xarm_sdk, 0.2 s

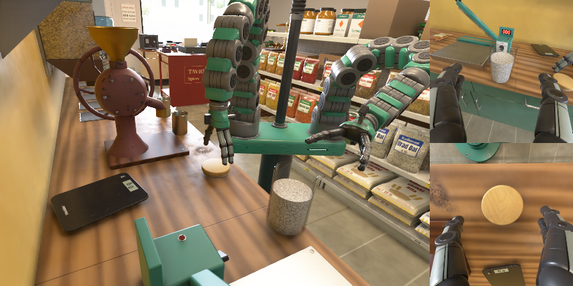R 456 -357 82, 0 0 -100, 88 48 0, 126, tips 0 -75 146, 12 74 147, -12 74 147. L 615 -44 172, 58 -76 -28, -79 -61 3, 126, tips 0 75 145, 12 -74 147, -12 -74 147. Camera 1201 -388 465, -90 3 -43, 2 100 4
right.set_servo_cartesian([456.1, -356.6, 82.3, 180.0, 0.1, 118.5])
right.set_gripper_position(850)
right.move_thumb(0.0, -74.9, 145.6)
right.move_index(11.5, 73.6, 146.7)
right.move_middle(-11.5, 73.6, 146.7)
left.set_servo_cartesian([615.3, -44.5, 172.0, 173.1, -73.8, -45.6])
left.set_gripper_position(850)
left.move_thumb(0.0, 75.1, 145.4)
left.move_index(11.5, -74.1, 146.5)
left.move_middle(-11.5, -74.1, 146.5)

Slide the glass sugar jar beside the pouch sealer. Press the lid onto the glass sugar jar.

right.set_servo_cartesian([458.3, -356.2, 78.3, 180.1, 0.0, 118.2])
left.set_servo_cartesian([630.9, -45.0, 157.6, 172.3, -76.7, -47.3])
